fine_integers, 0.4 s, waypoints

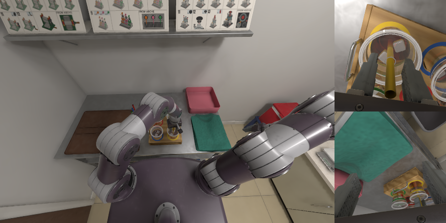R 262 -471 307, 19 31 -93, -85 53 1, 94. L 401 -67 169, 0 0 -100, -16 99 0, 38. Base. Camera 15 -6 929, 59 -2 -81, -4 -100 0
26189,-47140,30726,-13659,24525,2668,9400,40080,-6728,16875,-2590,31288,59,3823,0,0,0

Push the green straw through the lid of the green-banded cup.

26209,-47149,30718,-13660,24529,2663,9400,40121,-6642,22820,-2588,31286,57,3823,-5,-3,1
